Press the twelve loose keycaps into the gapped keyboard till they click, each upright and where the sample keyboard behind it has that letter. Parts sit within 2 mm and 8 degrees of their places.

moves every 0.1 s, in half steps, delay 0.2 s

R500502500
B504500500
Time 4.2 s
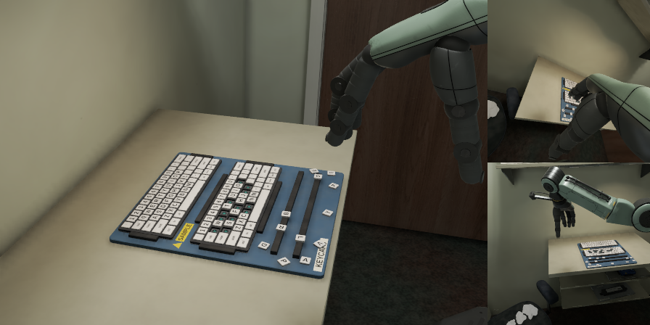C528 R540557365500600500421500561115t519487648i527625649m505626650r484626645e615530415

B515500500
B529500500
B541500500
B547500500
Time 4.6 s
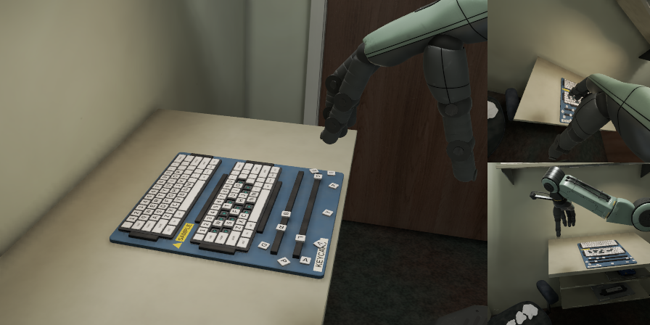C528 R538557367500600500421499561115t519487648i527625649m505626650r484626645e613530416

B546500500
B540500500
B529500500
B515500500
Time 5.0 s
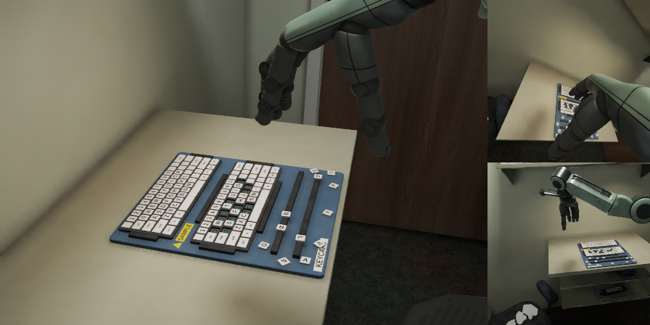C528 R520557380500600500421501561115t519487648i527625649m505626650r484626645e597530428

hold
hold
hold
hold
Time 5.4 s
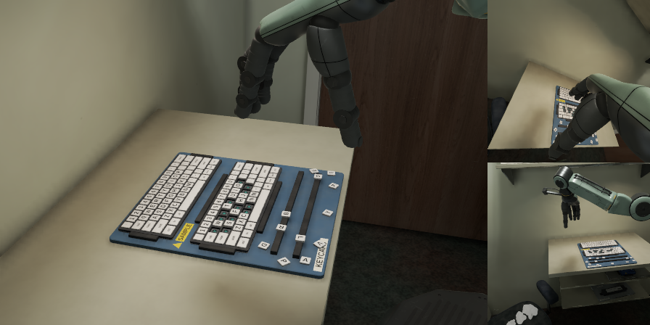C528 R516557383500600500421500561115t519487648i527625649m505626650r484626645e591530433

hold
hold
Ri498500500m500490500r500497500
Ri496500500m500464493r500471500
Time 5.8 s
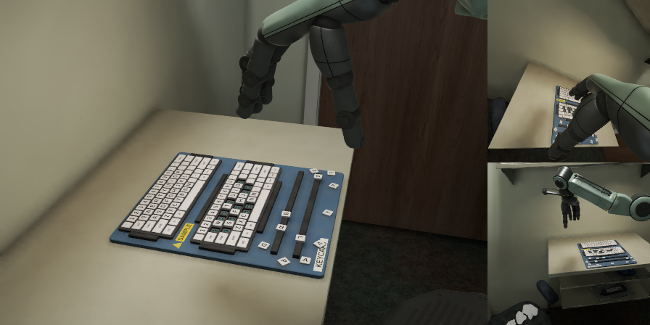C528 R516557383500600500421500561115t519487648i527625649m505626650r484626645e591530433

Ri494500499m501438469r501436480
Ri494500499m502441451r502431450
Rm503466450r503455442
Rm502489470r502485459
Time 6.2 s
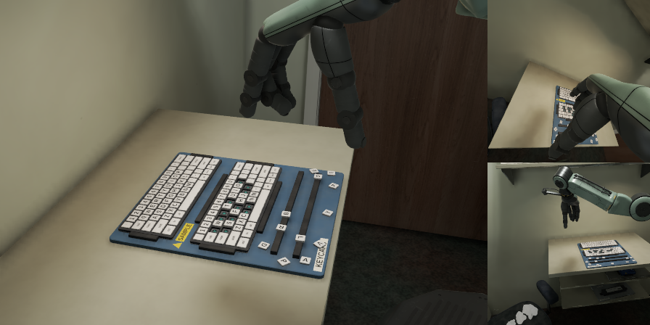C528 R516557383500600500421500561093t519487648i522624649m505573631r484576636e591530433

hold
Rm500499496r500499493
Rr500501495
Rm500500499
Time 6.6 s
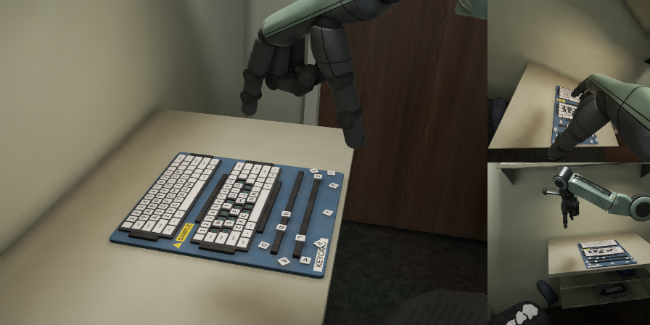C528 R516557383500600500421500561083t519487648i519625648m508553591r487548584e591530433

hold
hold
R506512511500498500500t500503501i500490502
R511526526500494500500t500506501i500487502
R516544547500490500500t500509501i500486501
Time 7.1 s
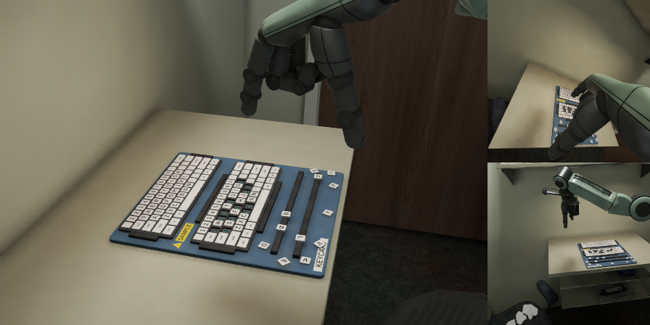C528 R516557383500600500421500561083t519487647i519625648m508552590r487549580e591530433

R521556563500488500500t500510500i500489500
R525562568500488500500t500511500i500489500
R525562568500486500500t500511500i500489494
R525562568502486499500t500511500i501489488
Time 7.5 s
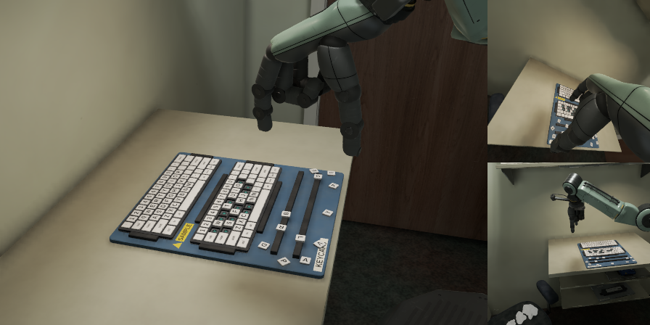C528 R520566392500600500417500556065t520496649i520609650m508553590r487549580e596543442

R524562566502488499500t500510497i502490484
R525564568500488500500t500510490i502492487
R525564568500486500500t502511483i502491492
R525562568502486499500t502509483i502491497
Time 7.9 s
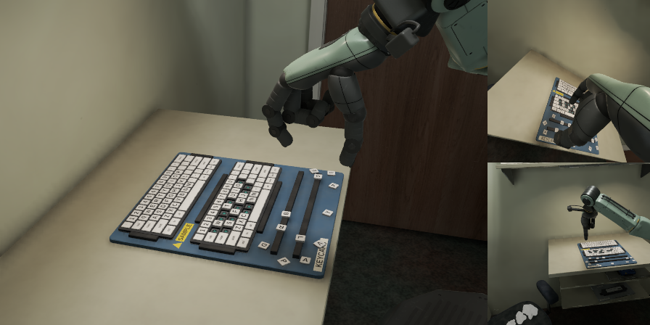C528 R526580409500600500411500546041t520512647i521591635m508553590r487549580e607562461

R524562566502486499500t501508489i501491499
R524564566500486500500t500509496i500495500
R524562566500488500500t500510499i500495500
R522554560500488500500
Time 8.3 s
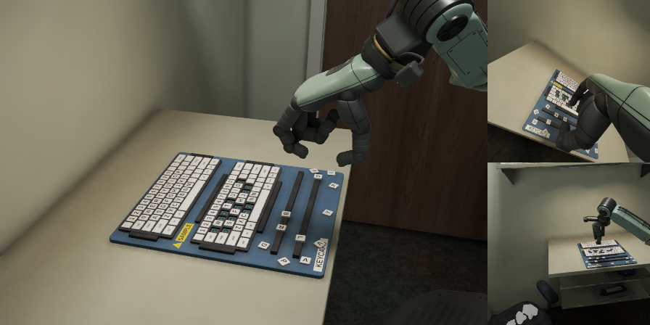C528 R530592422500600500407500537025t522523630i523582630m508553590r487549580e614570472

R518548553500490500500t500502500
R512534536500494500500t500501500
R509522520500496500500t500502500
Rt500504500
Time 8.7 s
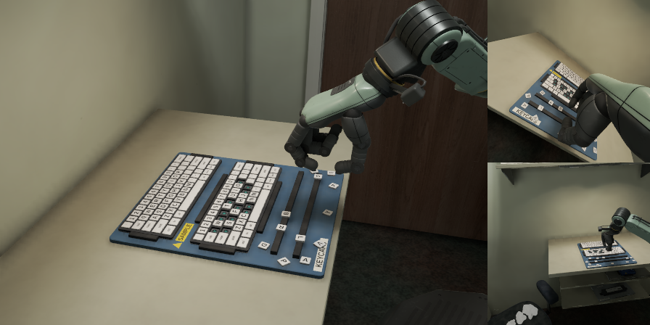C528 R536605437500600500404500527014t522532629i523577631m508553590r487549580e626576488

R501504502t501503499i501496499m500500499r500500499
Rt500501500i500499500m500500501r500499500
Rt500501499i500498499m500499500
R500504500500498500500t500501500i500502500m500500501
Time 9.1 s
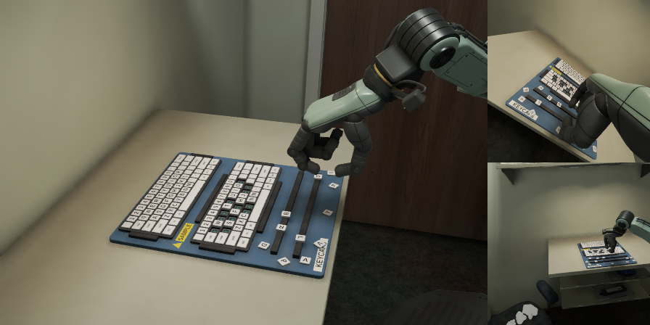C528 R536607438500600500403500526010t522535629i524576630m508553589r487549580e628577489

R501518502500490500500
R502532506500478500500t500500501
R503536509500460500500
R503534509500446500500
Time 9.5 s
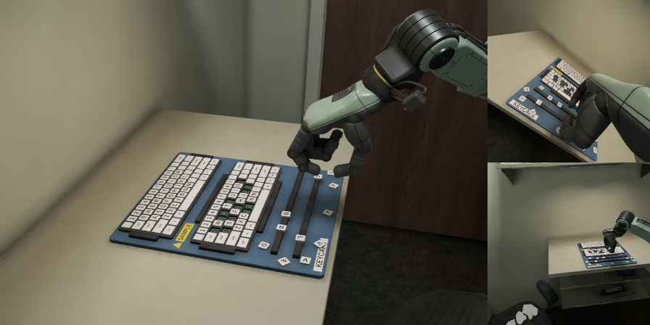C528 R536608438500600500403500523009t522537628i524576630m508552590r487548580e628577490

R502532512500442500500
R502532512499440503500
R504530511499442503500
R504526511498444501500
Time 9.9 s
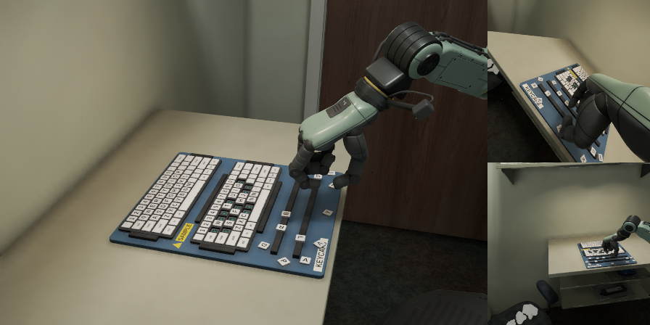C528 R537615440501600501401501486009t522536629i524577630m508552590r487548580e634578497

R503522509498446501500
R503520509500446500500
R501518510500448500500
R501516510500452500500
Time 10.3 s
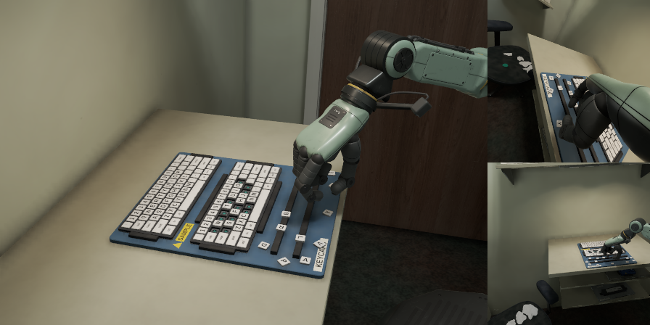C528 R537621443499600500416500446009t522536629i524577630m508552590r487548580e637579500

R501512508500462500500
R502508506499476498500
R501504502499488498500
hold
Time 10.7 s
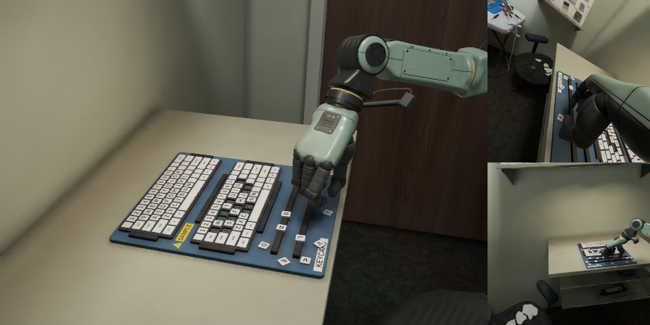C528 R538624445499600500440500420009t522536629i524577630m508552590r487548580e633578500

hold
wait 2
R500504500
R502506499
hold
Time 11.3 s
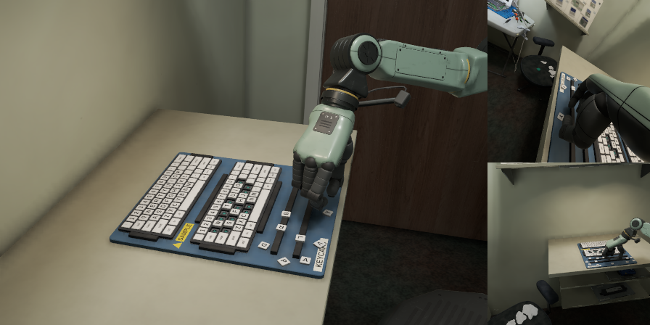C528 R538624445500600500445500417009t522536629i524577630m508552590r487548580e631578499

hold
hold
R501504502
R504508501
R506512500
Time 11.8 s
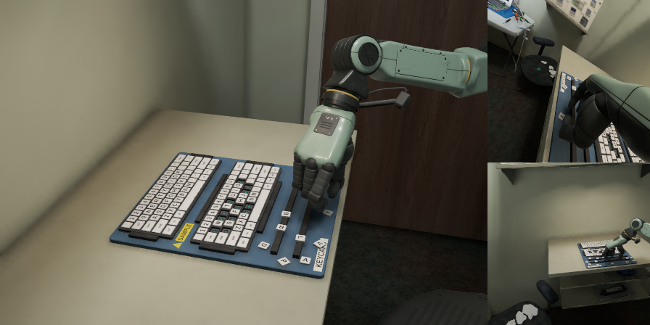C528 R538624445500600500445500417009t522536629i524577630m508552590r487548580e632578499

R504512501
R503512501
R500512500
R500512500
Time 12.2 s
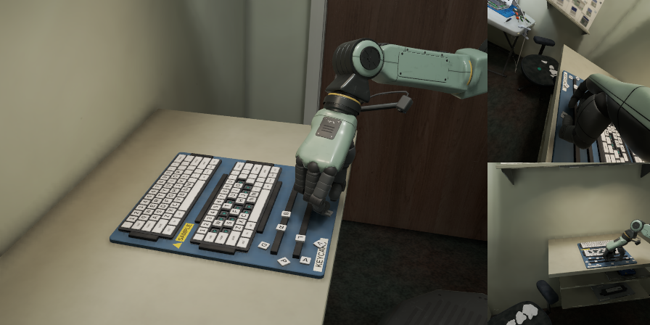C528 R539626445500600500445500417009t522536629i524577630m508552590r487548580e633578500

R500510500
R500510500
R500508500
R500508500
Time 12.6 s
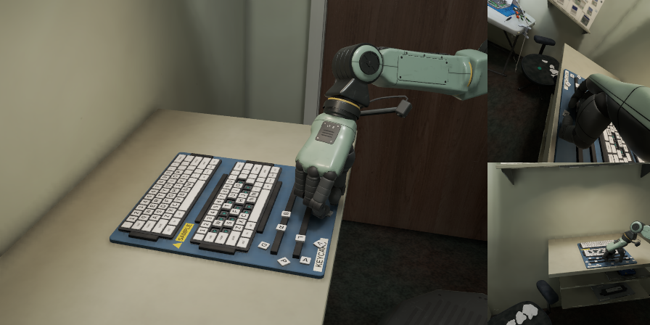C528 R539628445500600500445500417009t522536629i524577630m508552590r487548580e633578500

R500510500
R500510500
R500508500
R500508500
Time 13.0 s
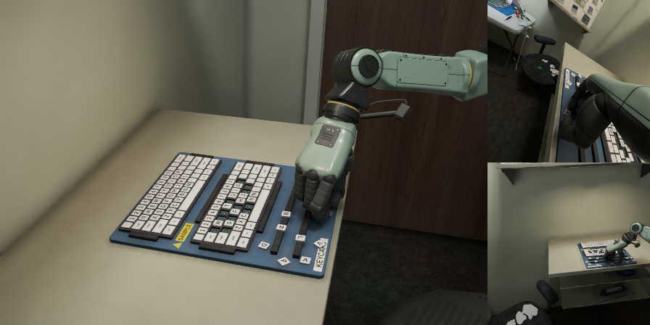C528 R539630445500600500445500417009t522536629i524577630m508552590r487548580e633578500

R500508500
R500508500
R500510500
R500512500i499500501
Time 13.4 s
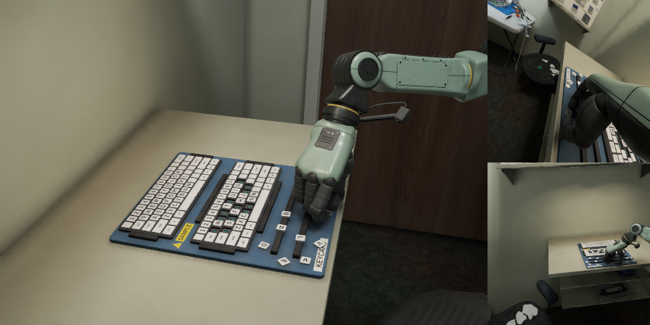C528 R539631445500600500445500417009t522536629i524577630m508552590r487548580e633578500

R500502500
hold
hold
hold
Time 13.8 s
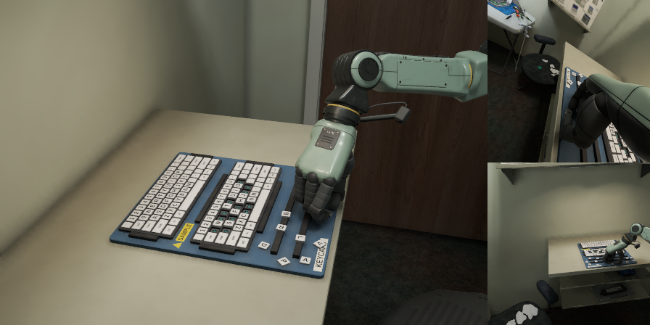C528 R539631445500600500445500417009t522536629i523576631m508552590r487548580e633578500

hold
hold
Rt500502499i500497500
R498502501t500505499i501495500
Rt500504500
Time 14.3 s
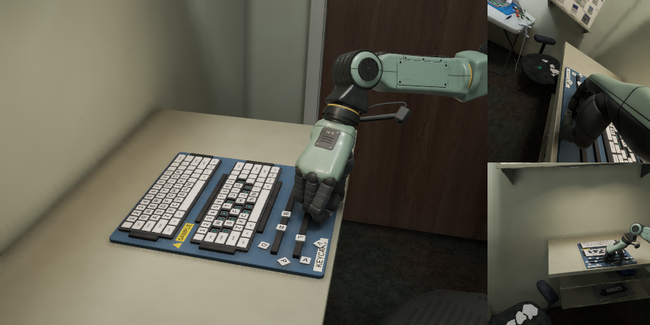C528 R539631445500600500445500417009t522536629i523576630m508552590r487548580e633578500

Rt500503500i501495500
Ri500495500
Rt500501500i500495500
Rt500498500i500499500
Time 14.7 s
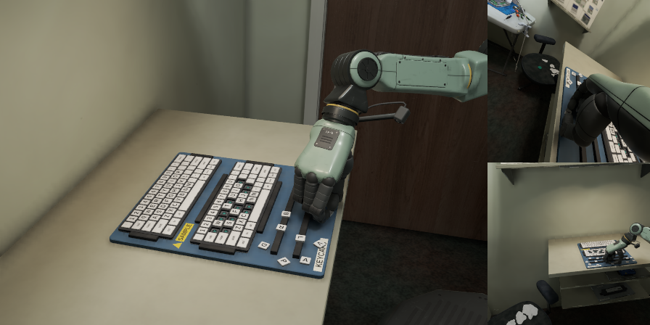C528 R539631445500600500445500417002t522540629i525571631m508552590r487548580e633578500

Rt500501498i500498498m500500498r500501499
Rt501504497i501497497m500499496r500500497
Ri501496498r500500496
Rt501506498i501495498m500500496
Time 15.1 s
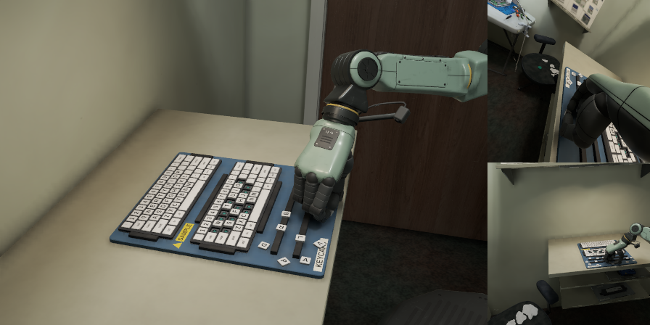C528 R539631445500600500445500417002t522539628i524569630m508552589r487548579e633578500

R500496500m500500496r500500496
R500490500i501494498m500500496
R500484500t500506498m500500496r500500497
R496480499i501494497m500500496r500501497
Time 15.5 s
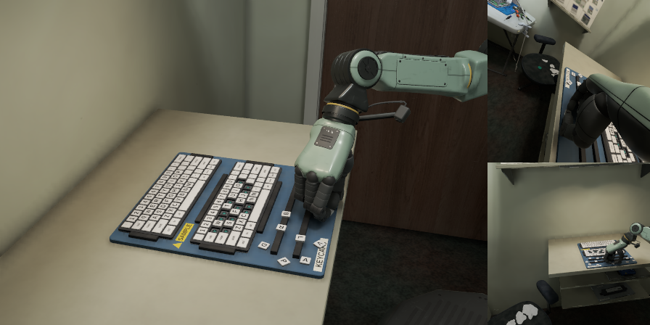C528 R539630445500600500445500417002t523540628i525569630m508552584r487548574e633578500

R480482503500496500500
R456486508500490500500m500500496r500501497
R422492513500484500500
R394498518500480500500m500501498r500501498
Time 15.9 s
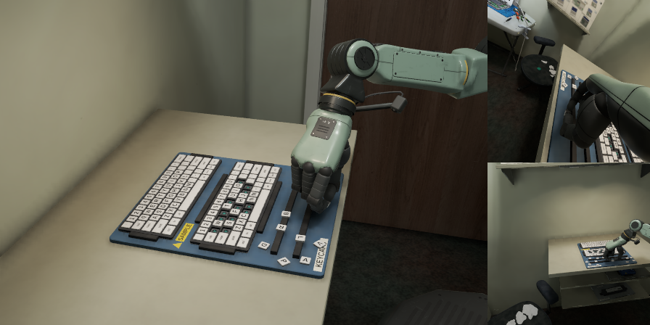C528 R536626445500600500446499416002t522540629i525569631m508552579r487549571e631578499

R391502520500480500500
R396502518500480500500t501507497m500502499r500502498
R408502516500482500500
R420504514501484502500
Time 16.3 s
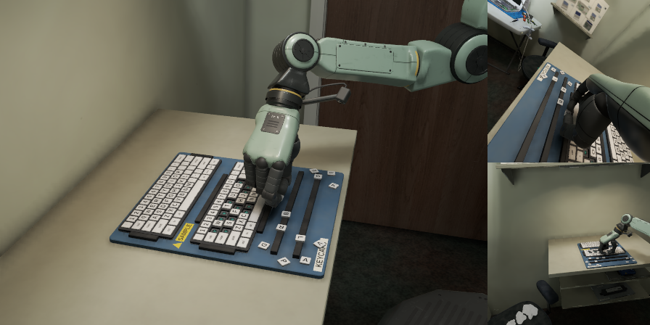C528 R514626449500600500460500409002t522540629i525568631m508553577r487550569e609573496

R435512513501488502500
R454516509501492502500
R474516504501494502500
R491510503
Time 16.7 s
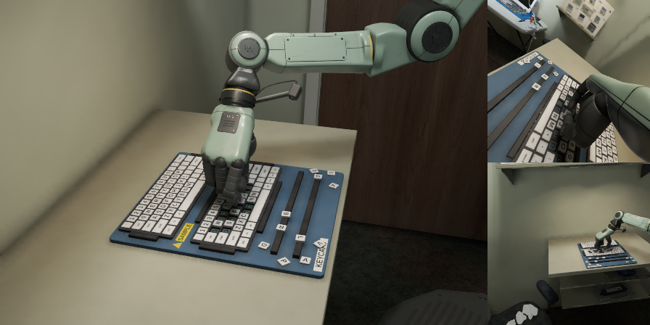C528 R496627452500600500471500404003t522540629i525569631m508554576r487552567e585560495

R498504501
R500502500
hold
hold
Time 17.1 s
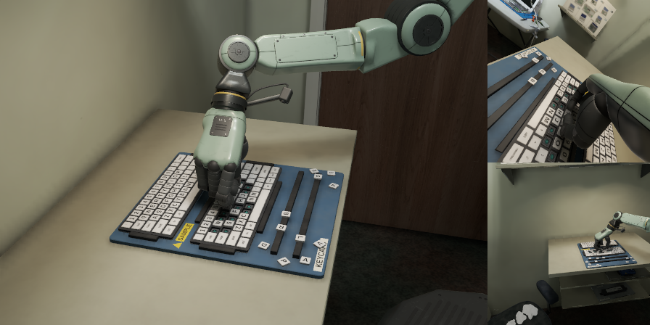C528 R495628452500600500472500404003t522540629i525569631m508554576r487552567e583559495

R498506501500508500500
R496506501500512500500
R500506500500508500500
R500504500t501505498i500496498
Rt500502499i500499499
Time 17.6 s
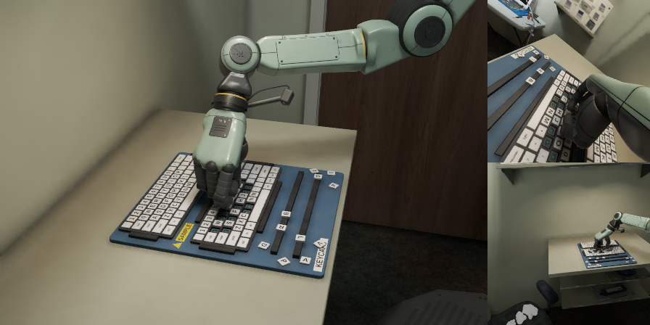C528 R494629452500600500468500405003t522540629i525569631m508554576r487552567e584560495

Rt500499500i500501500
hold
Rt500498500i500501500
Ri500502500
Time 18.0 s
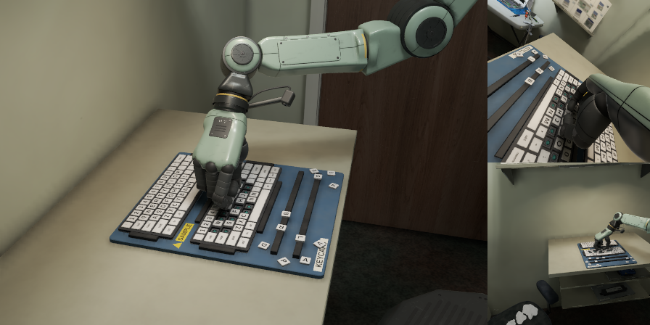C528 R494629452500600500467500406003t522539629i524569630m508554576r487552567e584560495

Rt500498500i500503500
Rt500499500
Rt500501500
Rt500501500
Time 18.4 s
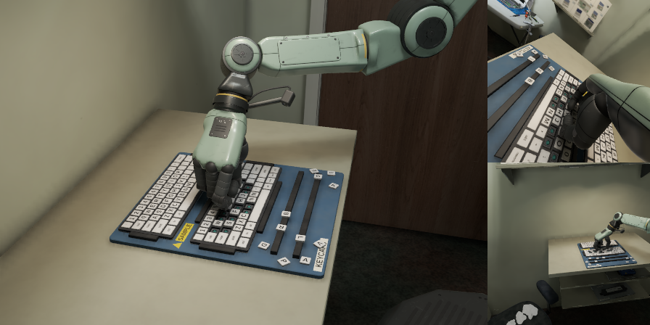C528 R494629452500600500467500406006t522538629i525572630m508554576r487552567e584560495

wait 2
R500496500
R503490497t500498500i500501500
R516484486500492500500t500496500i499506500m500499506r500498505
R536482469502480499500t500497500m500498509r500497507
R563488443504466499500i499504500m500498509r500498509
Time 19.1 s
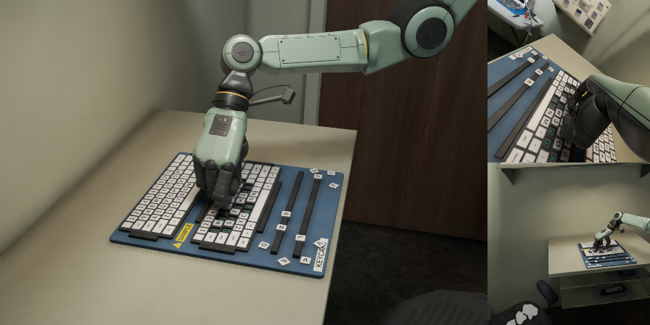C528 R495628452500600500466500406006t522538629i525572630m508554576r487552567e585560495

R586498423504456499500m500500507r500499507
R596504415504450499500m500500505r500500505
R594504416504450499500
R587504425503454497500m500500502
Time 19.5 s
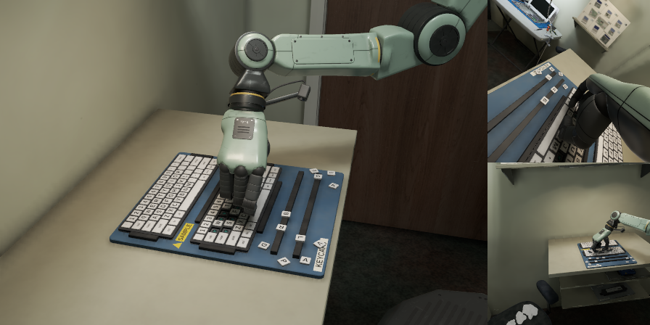C528 R510625438499600502494502400011t522535629i523578630m508552587r487548578e591564488

R573506435501460497500r500500501
R552510455502472499500
R531512473500484500500
R513508487499494498500
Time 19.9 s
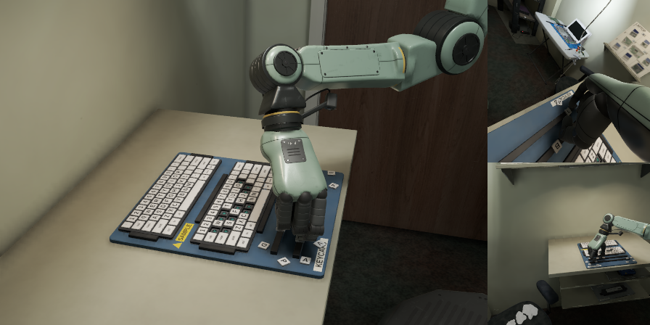C528 R527625424498600505524505403011t522535629i523578630m508552589r487549579e594564483

R503504497
hold
hold
R505512503
